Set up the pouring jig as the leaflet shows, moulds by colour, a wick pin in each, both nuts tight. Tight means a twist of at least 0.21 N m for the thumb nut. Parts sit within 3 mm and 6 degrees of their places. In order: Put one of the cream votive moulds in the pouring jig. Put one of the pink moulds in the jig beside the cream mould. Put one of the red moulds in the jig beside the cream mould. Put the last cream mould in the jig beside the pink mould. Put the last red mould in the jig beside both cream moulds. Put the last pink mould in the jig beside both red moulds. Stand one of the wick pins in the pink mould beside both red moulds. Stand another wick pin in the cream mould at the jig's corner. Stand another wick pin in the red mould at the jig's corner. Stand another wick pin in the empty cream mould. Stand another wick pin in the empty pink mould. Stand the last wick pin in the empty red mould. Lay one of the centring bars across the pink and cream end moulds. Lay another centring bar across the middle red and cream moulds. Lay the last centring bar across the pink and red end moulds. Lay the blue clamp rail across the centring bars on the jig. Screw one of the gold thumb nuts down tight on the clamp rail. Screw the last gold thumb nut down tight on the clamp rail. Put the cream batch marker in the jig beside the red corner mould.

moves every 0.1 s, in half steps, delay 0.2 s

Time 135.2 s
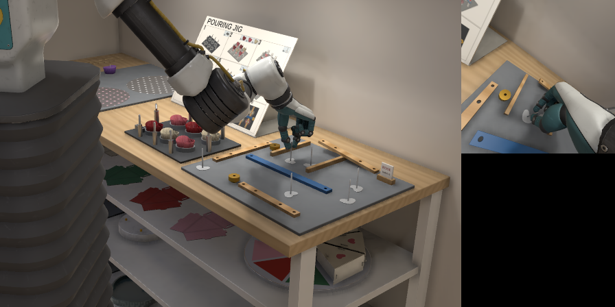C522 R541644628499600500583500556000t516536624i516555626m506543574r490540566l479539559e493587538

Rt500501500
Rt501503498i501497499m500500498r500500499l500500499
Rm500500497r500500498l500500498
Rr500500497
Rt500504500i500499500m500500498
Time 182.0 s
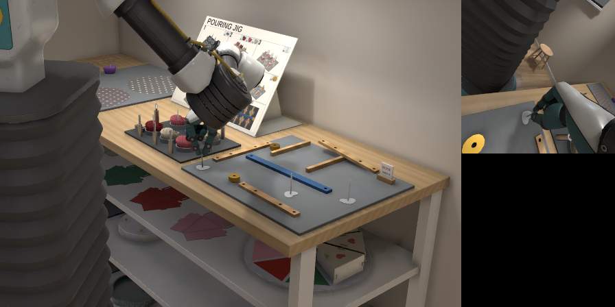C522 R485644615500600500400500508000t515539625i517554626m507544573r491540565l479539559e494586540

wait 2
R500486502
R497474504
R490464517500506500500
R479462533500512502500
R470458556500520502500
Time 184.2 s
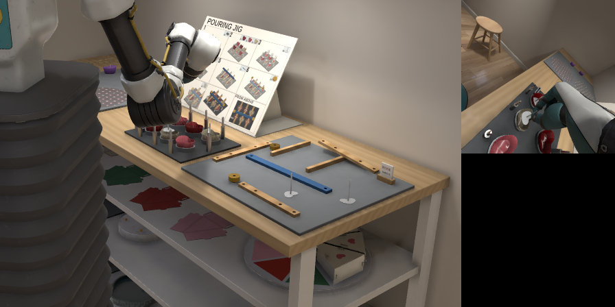C522 R460636661497600502421496561000t515539625i517554626m507544571r490540563l479540557e461600573

hold
hold
R498496498
Rt501503499l500500499
hold
hold
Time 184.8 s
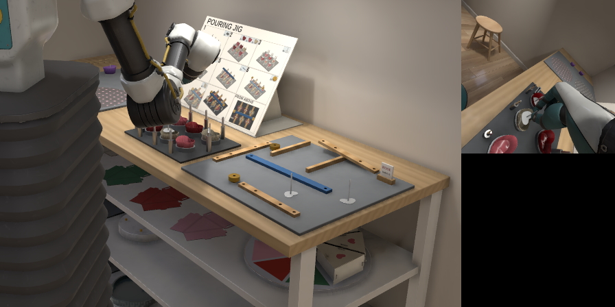C522 R460636661497600502421496561000t515539625i517554626m507544571r490540563l479540557e461600573

R501504496504502501500
R501510496508502503500
R501518496507500505500
R500520498
R498524498502500502500
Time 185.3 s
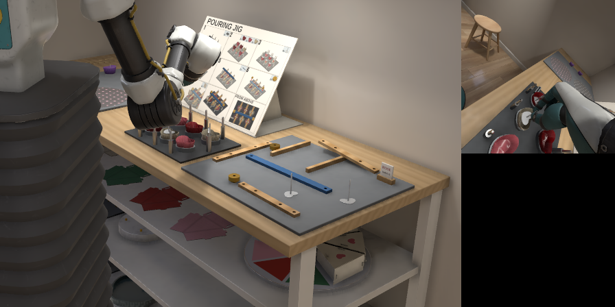C522 R461638661496600505421494561000t516539625i517554626m507544571r490540563l478540556e461601571

R496522497502500500500
R496512499
R498502500
hold
hold
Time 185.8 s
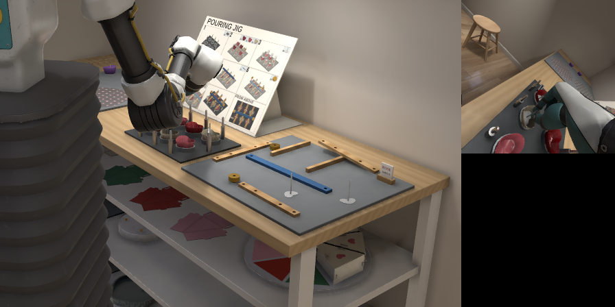C522 R461643661494600507421491561000t516539625i517554626m507544571r490540563l478540556e461601570

hold
Rt500502499i500498499
Rt500499500i500499500
Rt500498500i500502500
Rt500496500i500504500
Rt500493500i499507499m500500501r500500501l500500501
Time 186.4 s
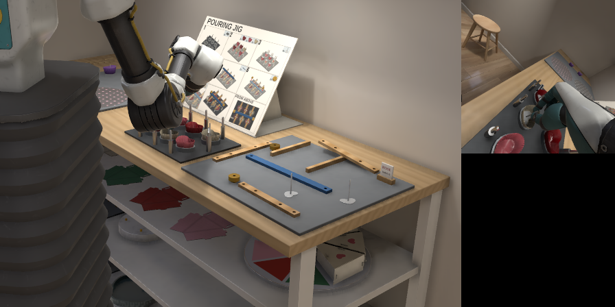C522 R461643661494600507421491561000t516539624i516555626m507544571r490540563l478540556e462601570

Rt500495500m500500502r500500502l500500502
Rt500498500i499503500
Rm499500502r500500502
R498488500l501500501
R498474500m500500502
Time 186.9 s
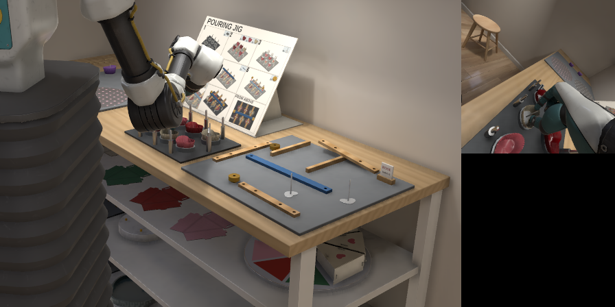C522 R461643661494600507421491561005t515533625i516561625m507544572r490540564l478540558e462601570

R499460504m500500501r500500501
R499452510l500499501
R501454533496502497500
R507468566495506495500
R509484590493506495500
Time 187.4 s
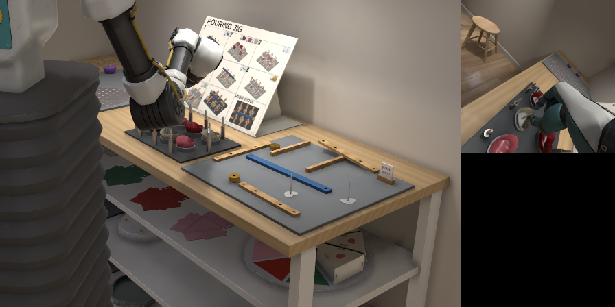C522 R461638662494600507421491561004t515533625i515561626m506544574r490540566l479540559e463601571

R510496598493506495500
R509502588495506495500
R508506568497504495500
R506510545497502495500
R501516522499502496500
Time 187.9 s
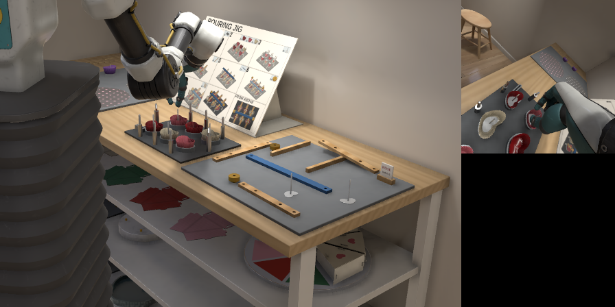C522 R464634682498600501424498565004t515533625i515561626m506544574r490540566l478539560e458590594

R499516508
hold
hold
hold
hold
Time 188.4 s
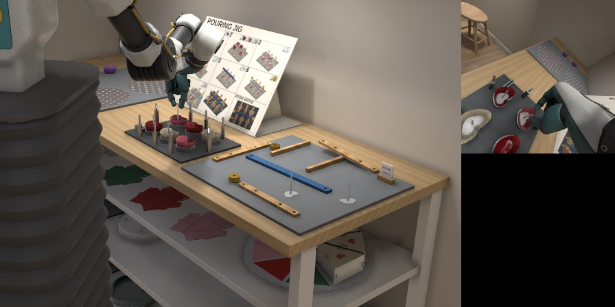C522 R465637689500600500425500566004t515533625i515561626m506544574r490540566l478539560e457584602

hold
R498510500
R498522500
R498524500
R498518498
R498508498
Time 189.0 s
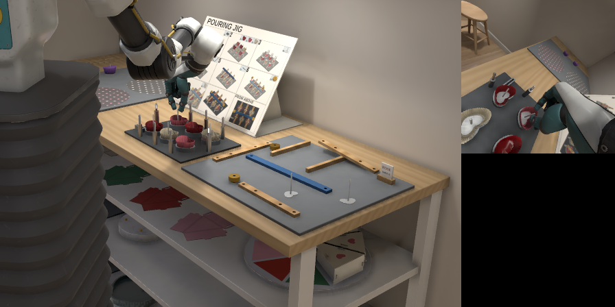C522 R465641689500600499425500566004t515533625i515561626m506544574r490540566l478539560e457584602

hold
hold
Rt500505500i501494500
hold
Rt500505500i501493500
Rt500505500i501494500
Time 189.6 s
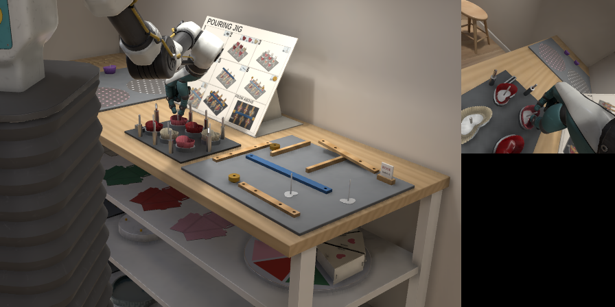C522 R465643689500600500425500566001t516535625i516558626m506544574r490540566l478539560e457583603

Rt499505500
Rt499502499
Rt500503498i500496498m500500498r500500498l501501498
Ri500497499
Rm500500497r500500497l501501498
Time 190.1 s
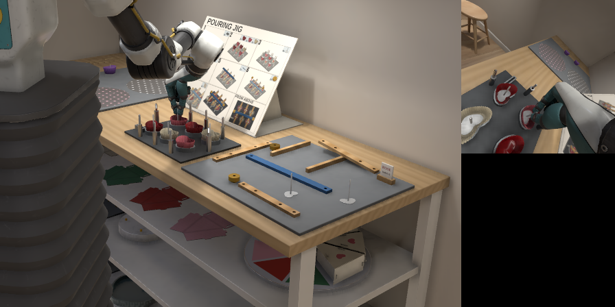C522 R465643689500600500425500566000t515538625i517553626m506544574r490540566l478539560e457583603

Rt501505499l500500498
hold
hold
R496494497
R496490497
hold
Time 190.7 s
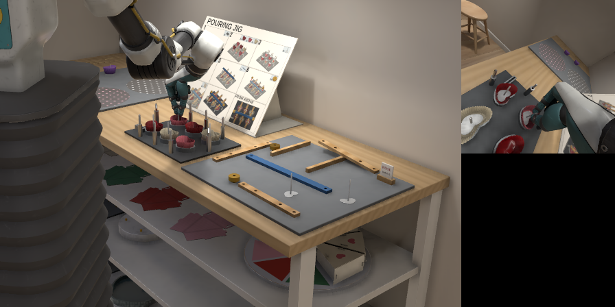C522 R465643689500600500425500566000t515537625i517551625m506544571r490540563l478540557e457583603

hold
R498496498
hold
hold
R498496500502502500500
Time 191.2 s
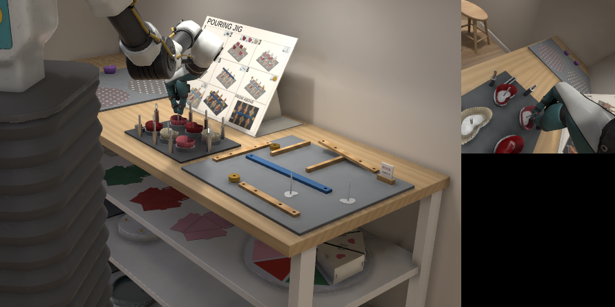C522 R465642689500600500425500566000t515537625i517551625m506544571r490540563l478540556e456584602

R498498502502504500500
R498498500500506500500
R498498500500506500500
R496498499500506500500
R496498501500506500500
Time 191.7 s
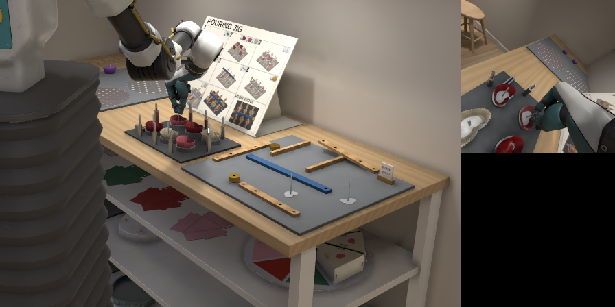C522 R465642690500600500427500568000t515537625i517551625m506544571r490540563l478540556e456584602

hold
hold
R498496498
hold
hold
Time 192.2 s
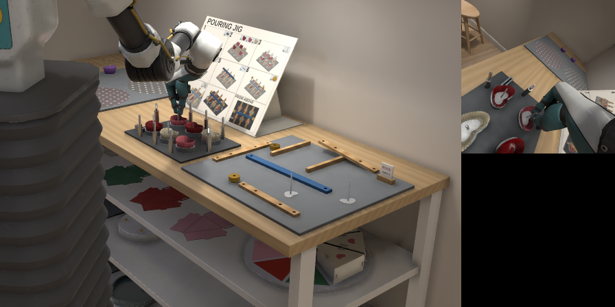C522 R465643690500600500429500571000t515537625i517551625m506544571r490540563l478540556e456584602

Rt501503499i500499500
Rt500501500i500501500
Rt500498500i500502501
Rt500495500i500503501
Rt500491499i499511500m500500501r500500501l500500501
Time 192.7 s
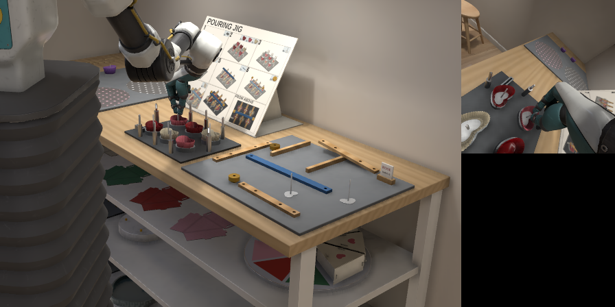C522 R465643690500600500429500571000t515537625i517552626m506544571r490540563l478540556e456585601

Rt500495500i499508500m500500502r500500502l500500502
Rt500500499i499505499m500500503
Rt500503500r500500502
R498488498l501500501
R498474498
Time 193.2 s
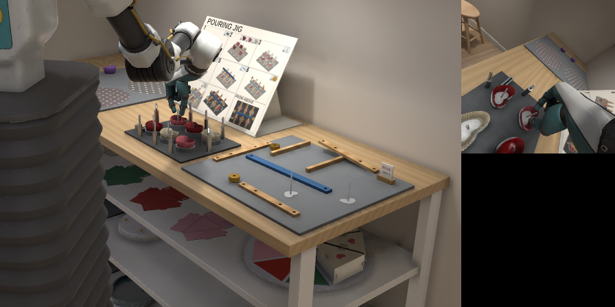C522 R465643690500600500429500571006t515531624i516561626m506544573r490540565l478539558e456585601

R503460492t500501500
R513452480500498498500
R531458456
R553472429500496500500
R566488410500494502500
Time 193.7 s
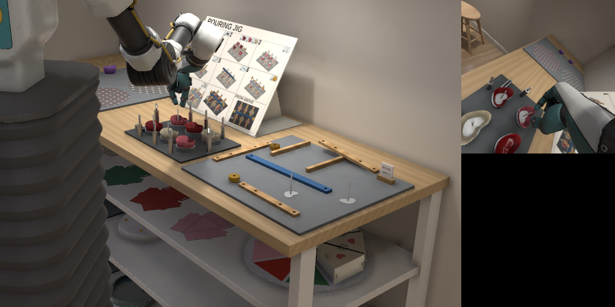C522 R467635687501600500429500570004t515533624i516561626m506544574r490540566l479539559e457586599

R570494407500494500500
R565500412500496500500
R558506423498496500500
R543514442
R525520465
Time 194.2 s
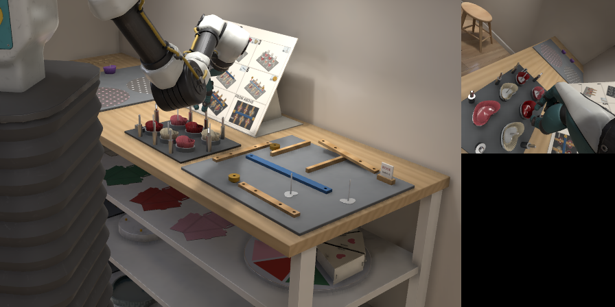C522 R482633668501600501426500568004t515533624i516561626m506544574r490540566l479539559e473593580

R511520481500498500500
R503510492
hold
hold
hold
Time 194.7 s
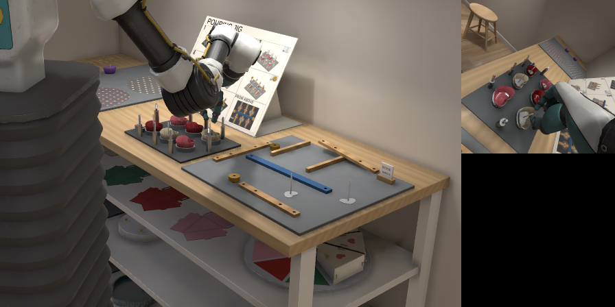C522 R489638659501600500425500566004t515533624i516561626m506544574r490540566l479539559e479593572

hold
R496510499500502502500
R496522499
R496526499
R498518500
R498510500
hold
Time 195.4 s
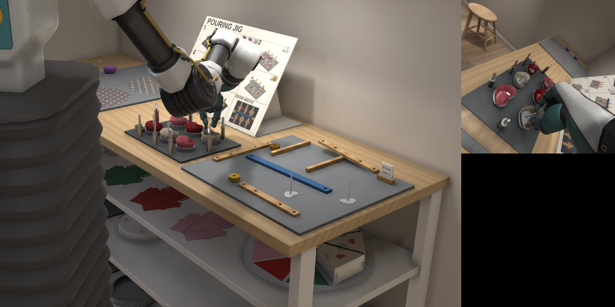C522 R489641660500600500426500567004t515533624i516561626m506544574r490540566l479539559e478593572

hold
hold
Rt500505500i500495500
hold
Rt500505500i501494500
Rt500505500i501494500
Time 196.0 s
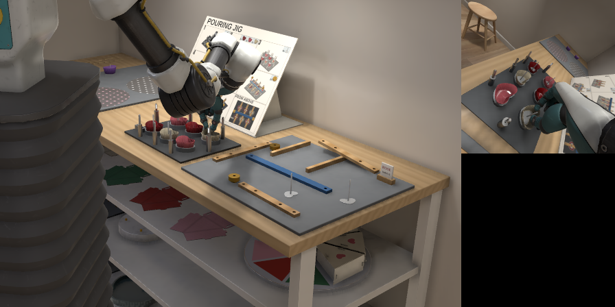C522 R489643660500600500426500567003t515534624i516560626m506544574r490540566l479539559e478593573

Rt500505500i501495500
Rt500502500
Rt500503498i500496498m500500499r500500499
Rm500500498r500501498l500500499
Ri500498499m500500497l500500498
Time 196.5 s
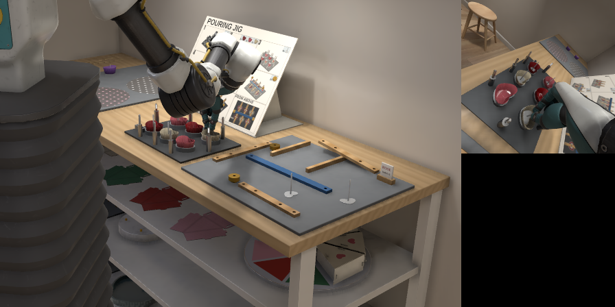C522 R489643660500600500426500567000t515538625i517553626m506544574r490540566l479539559e478593573

Rt501505499r500501498
hold
hold
R498492500
R498488500
hold
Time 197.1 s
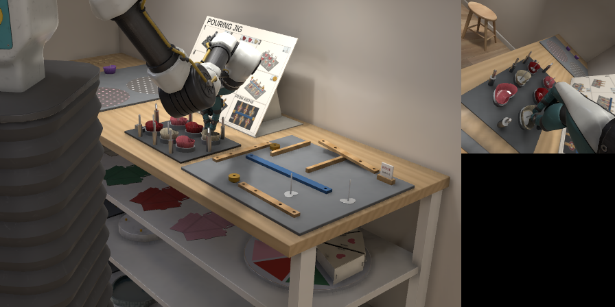C522 R489643660500600500426500567000t515537625i517551625m506544571r490541563l479539557e478593573

R498494498
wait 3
R498500500500502500500
R496504501500504500500
R496502501500504500500
hold
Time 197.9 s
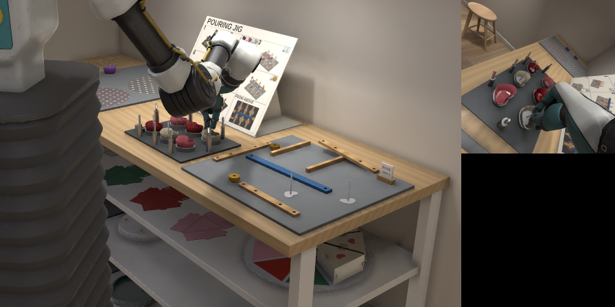C522 R489642660500600500426500567000t515537625i517551625m506544571r490541563l479539557e478593573

hold
hold
Rt501503499
Rt500499500
Rt500498500i500502501
Rt500496500i499505502
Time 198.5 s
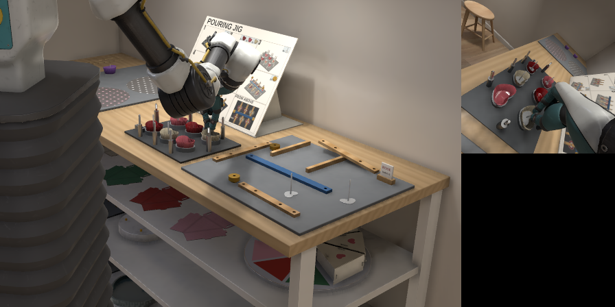C522 R489643660500600500427500568000t515537625i517551625m506544571r490541563l479539557e477593573

Rt500493499i498514501m500500501r500500501l500500501
Rt500494499m500500502r500500502
Rt500500499i499507499l500500502
Rt501503500i500501500m500500502
R498490498i500499500r500499501
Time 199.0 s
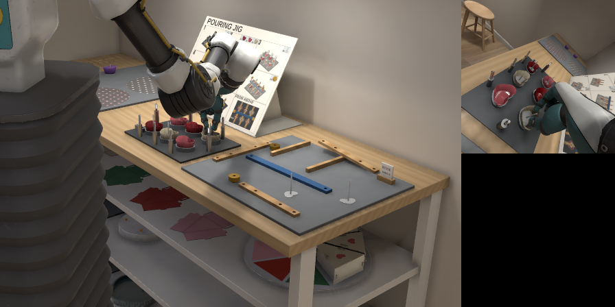C522 R488643660500600500427500568008t514529625i515560626m506544572r490541564l478539558e477593573

R498476498t500502500
R498464500500504500500
R498462500500512500500t500501500
R498468498500520500500
R498476498500526498500
